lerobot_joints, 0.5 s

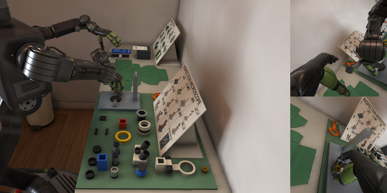R joints 64 -6 -84 55 36 -106 129, 530 -8 59, 0 0 -100, 35 -94 0, 29, tips 16 25 124, 24 69 125, 6 69 125, -10 42 60, -22 40 55. L joints 61 35 -46 66 114 -65 -63, 601 128 256, 13 -49 -86, -23 83 -50, 96, tips 15 12 123, 21 -106 124, 4 -106 125, -13 -107 122, -28 -104 102. Torso joints 438. Base. Camera -244 -915 778, 63 55 -54, 69 -73 6
{"right_j1.pos": 64.4, "right_j2.pos": -6.2, "right_j3.pos": -84.1, "right_j4.pos": 55.4, "right_j5.pos": 35.9, "right_j6.pos": -106.5, "right_j7.pos": 129.1, "right_grip.pos": 30, "right_thumb_x.pos": 15.6, "right_thumb_y.pos": 24.7, "right_thumb_z.pos": 124.1, "right_index_x.pos": 23.9, "right_index_y.pos": 68.9, "right_index_z.pos": 125.5, "right_middle_x.pos": 6.1, "right_middle_y.pos": 68.9, "right_middle_z.pos": 125.0, "right_ring_x.pos": -10.4, "right_ring_y.pos": 42.1, "right_ring_z.pos": 60.1, "right_little_x.pos": -21.9, "right_little_y.pos": 40.0, "right_little_z.pos": 54.6, "left_j1.pos": 61.4, "left_j2.pos": 34.6, "left_j3.pos": -46.0, "left_j4.pos": 66.2, "left_j5.pos": 114.4, "left_j6.pos": -65.1, "left_j7.pos": -62.7, "left_grip.pos": 100, "left_thumb_x.pos": 15.1, "left_thumb_y.pos": 12.0, "left_thumb_z.pos": 123.1, "left_index_x.pos": 21.1, "left_index_y.pos": -105.7, "left_index_z.pos": 124.2, "left_middle_x.pos": 4.0, "left_middle_y.pos": -106.2, "left_middle_z.pos": 125.3, "left_ring_x.pos": -12.5, "left_ring_y.pos": -106.9, "left_ring_z.pos": 121.5, "left_little_x.pos": -28.1, "left_little_y.pos": -104.4, "left_little_z.pos": 102.2, "t1.pos": 438.2, "forward.pos": 0.0, "left.pos": 0.0, "turn_left.pos": 0.0}

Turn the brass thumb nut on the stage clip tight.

{"right_j1.pos": 68.2, "right_j2.pos": 15.3, "right_j3.pos": -95.0, "right_j4.pos": 87.0, "right_j5.pos": 31.2, "right_j6.pos": -76.0, "right_j7.pos": 90.9, "right_grip.pos": 32, "right_thumb_x.pos": 15.7, "right_thumb_y.pos": 24.8, "right_thumb_z.pos": 124.1, "right_index_x.pos": 23.9, "right_index_y.pos": 69.0, "right_index_z.pos": 125.5, "right_middle_x.pos": 6.1, "right_middle_y.pos": 69.9, "right_middle_z.pos": 125.0, "right_ring_x.pos": -10.2, "right_ring_y.pos": 40.4, "right_ring_z.pos": 65.6, "right_little_x.pos": -21.2, "right_little_y.pos": 38.7, "right_little_z.pos": 59.7, "left_j1.pos": 61.3, "left_j2.pos": 34.6, "left_j3.pos": -45.9, "left_j4.pos": 66.1, "left_j5.pos": 114.5, "left_j6.pos": -65.1, "left_j7.pos": -62.9, "left_grip.pos": 100, "left_thumb_x.pos": 15.1, "left_thumb_y.pos": 12.0, "left_thumb_z.pos": 123.1, "left_index_x.pos": 21.1, "left_index_y.pos": -105.7, "left_index_z.pos": 124.2, "left_middle_x.pos": 4.0, "left_middle_y.pos": -106.2, "left_middle_z.pos": 125.3, "left_ring_x.pos": -12.5, "left_ring_y.pos": -106.9, "left_ring_z.pos": 121.5, "left_little_x.pos": -28.1, "left_little_y.pos": -104.4, "left_little_z.pos": 102.2, "t1.pos": 439.3, "forward.pos": 0.1, "left.pos": 0.2, "turn_left.pos": 0.0}
